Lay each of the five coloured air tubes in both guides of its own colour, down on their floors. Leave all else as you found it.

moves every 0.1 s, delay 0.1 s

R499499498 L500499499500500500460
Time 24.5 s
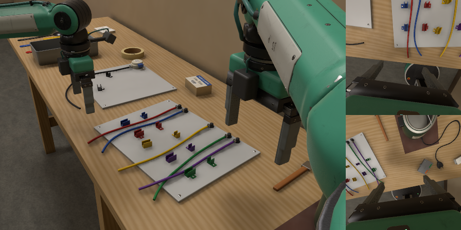C531 R536578361500600500547500412110e529534268 L446604442500600500548500412110e355562458

L506500502500500500460
R500499499 L515503507500499500460
L527507514500498500460
L536510519500498500460
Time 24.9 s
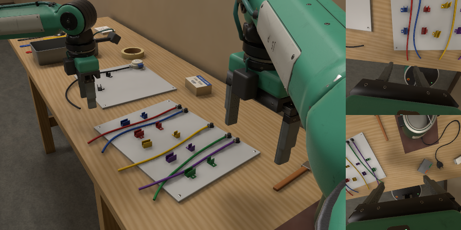C531 R536578361500600500547500412110e529534268 L450605445500600500549500413046e358563459

L541513522500498500479
L542516522501498500500
R499499498 L539519521501498500500
L537523519501498499500e537509498
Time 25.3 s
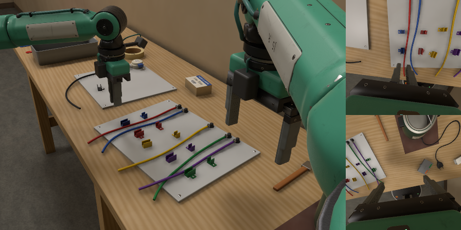C531 R536578361500600500547500412110e529534268 L467611454499600500552500414015e373566460

L529523515501498499500e527506498
L518520509
L509512505
L503504502500499499500
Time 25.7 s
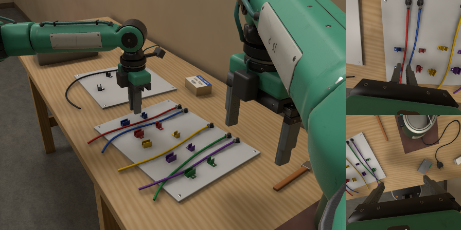C531 R536578361500600500547500412110e529534268 L477621460499600500553500415015e384569459

L500500499
hold
hold
L500499499
hold
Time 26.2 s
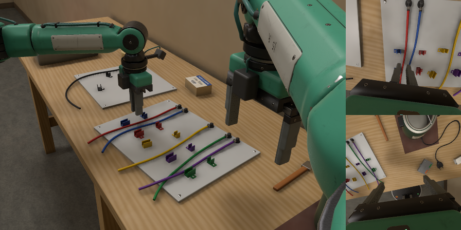C531 R536578361500600500547500412110e529534268 L478621460500600500554500416015e385570459

hold
L499498498
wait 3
L499502498
L498507498
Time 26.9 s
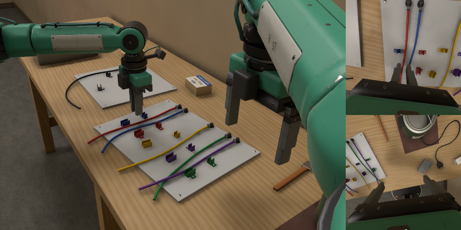C531 R536578361500600500547500412110e529534268 L478621460500600500554500416015e384570459

L498513498
L499515499500499500500
L500515499
L500511499
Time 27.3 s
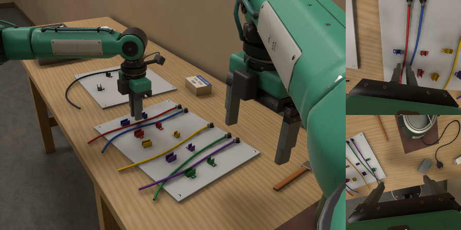C531 R536578361500600500547500412110e529534268 L477626460500600500554500416015e384572459

L500506498
L499502498
hold
hold
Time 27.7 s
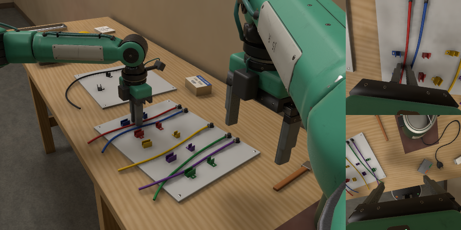C531 R536578361500600500547500412110e529534268 L477630460500600499555500416015e384573459

L500499499501500500485
hold
hold
hold
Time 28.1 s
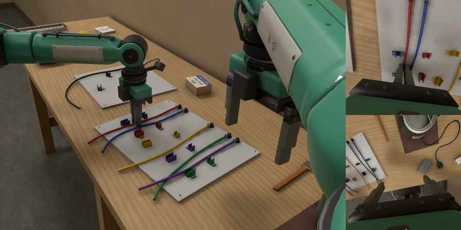C531 R536578361500600500547500412110e529534268 L477630460500600500555500416004e384573459

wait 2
L503491496497498503500
L507484493495495506500
L516483486495494507500
L522488481497495506500
